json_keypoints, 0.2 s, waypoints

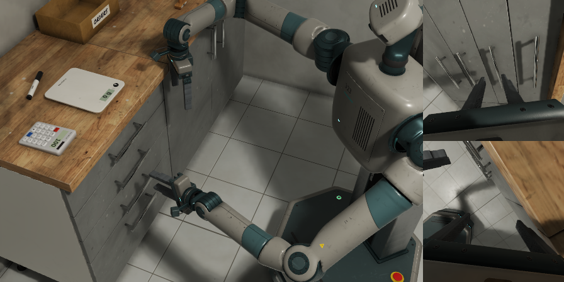R 496 -486 205, 0 0 -100, 0 -100 0, 128. L 672 -267 49, 42 -86 -30, 11 -28 95, 44. Camera 876 798 1330, -25 -65 -72, -93 37 -1
{"right": {"points": [495.7, -486.3, 324.9, 495.5, -412.2, 204.9, 495.6, -560.2, 204.8]}, "left": {"points": [621.4, -163.9, 85.2, 675.2, -275.8, 80.2, 668.2, -257.8, 18.7]}}

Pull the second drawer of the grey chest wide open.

{"right": {"points": [495.7, -486.2, 324.8, 495.5, -412.2, 204.8, 495.6, -560.2, 204.7]}, "left": {"points": [635.8, -214.8, 45.7, 696.8, -321.3, 64.6, 692.5, -315.7, 0.6]}}
